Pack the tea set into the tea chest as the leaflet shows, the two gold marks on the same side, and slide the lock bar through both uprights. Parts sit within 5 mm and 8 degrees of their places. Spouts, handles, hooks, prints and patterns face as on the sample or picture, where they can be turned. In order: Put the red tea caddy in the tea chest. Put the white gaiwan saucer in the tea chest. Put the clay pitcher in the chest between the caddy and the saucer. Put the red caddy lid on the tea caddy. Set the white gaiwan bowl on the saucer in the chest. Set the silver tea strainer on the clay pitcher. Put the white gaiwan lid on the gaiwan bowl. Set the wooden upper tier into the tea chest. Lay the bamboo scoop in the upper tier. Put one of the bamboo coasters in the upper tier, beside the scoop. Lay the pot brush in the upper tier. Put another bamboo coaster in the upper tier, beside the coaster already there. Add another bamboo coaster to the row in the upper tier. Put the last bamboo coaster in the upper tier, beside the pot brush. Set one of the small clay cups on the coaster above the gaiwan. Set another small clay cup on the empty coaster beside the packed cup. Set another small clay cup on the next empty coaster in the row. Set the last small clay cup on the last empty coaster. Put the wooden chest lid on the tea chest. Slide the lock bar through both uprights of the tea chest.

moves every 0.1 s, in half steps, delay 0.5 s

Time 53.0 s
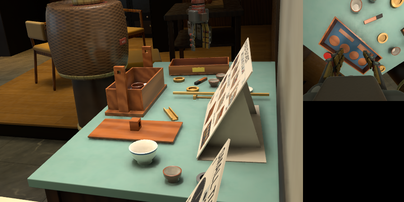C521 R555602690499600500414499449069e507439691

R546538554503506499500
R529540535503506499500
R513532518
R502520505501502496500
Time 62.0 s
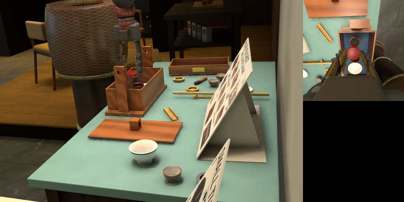C521 R472597585501600501404500528047e455431622

hold
hold
hold
R500496504
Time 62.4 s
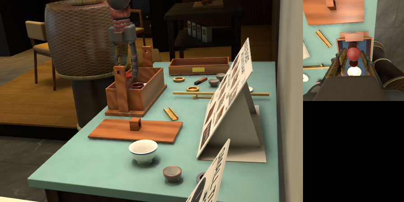C521 R469597580500600500405500530047e452432619

hold
R500496504
hold
hold
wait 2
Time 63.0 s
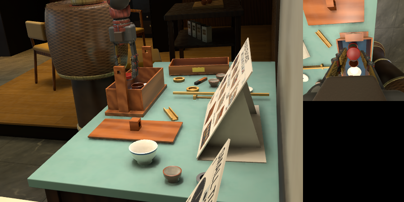C521 R469597580500600500405500530047e452432619

hold
R501506503
R501516503
R502534501
R502546501500500500500
R501552503
R499548502
R497536503
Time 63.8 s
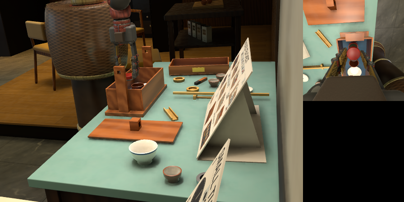C521 R469598580500600500405500530047e452432619

R497524503
R499516504
R499512502
R499508502
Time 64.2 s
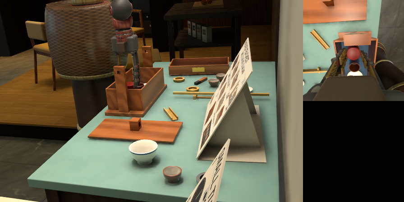C521 R470608580500600501405500530047e455440615

hold
hold
hold
R499502502
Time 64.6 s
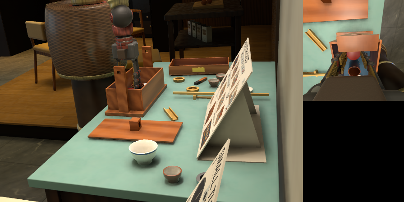C521 R470614580500600500405500530047e456445613

R499506502
R499508502
R499510504500500500500
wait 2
R499506504
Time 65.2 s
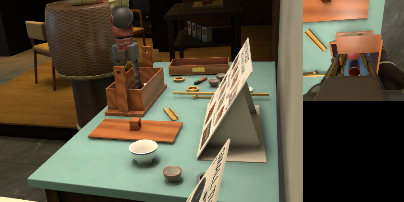C521 R470614580500600500405500530047e456446612

R499502504
R499498504
R499494504
R499492504
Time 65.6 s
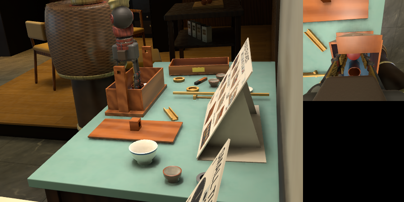C521 R470614580500600501405500530047e456447612

hold
hold
hold
hold
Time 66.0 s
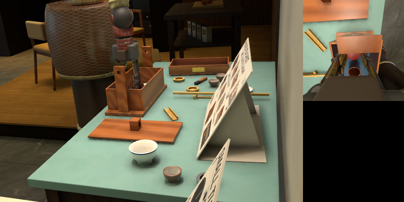C521 R470614580500600501405500530047e456446612

R499500502500500500490
R499504502
R499508502
R499510502
R499514502
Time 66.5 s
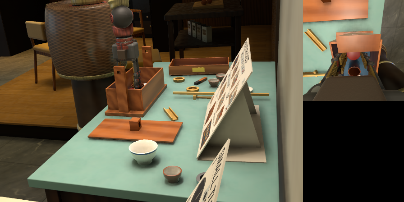C521 R470614580500600501405500530047e456446612

R499518502
hold
hold
R499512502
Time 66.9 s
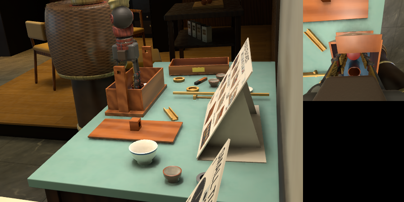C521 R470614580500600501405500530047e456446612

R499506502
R499500502
R499494502
hold
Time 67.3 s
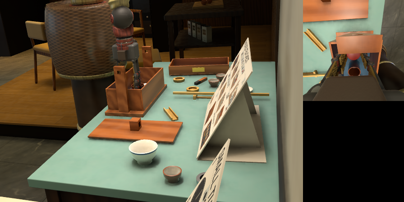C521 R470614580500600501405499530047e456447612

hold
R498492506
hold
hold
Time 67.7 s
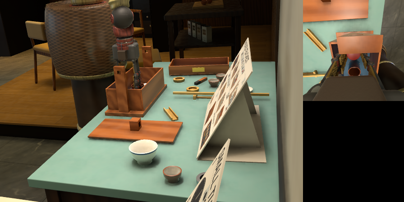C521 R470614580499600501405499530047e456447612

hold
hold
R497502501
R497506501
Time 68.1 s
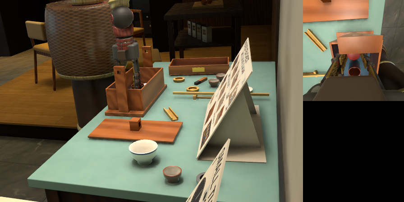C521 R470614580500600501405500530047e456446612

R499512504
R499516504
R499520502
R499526504
R499526504
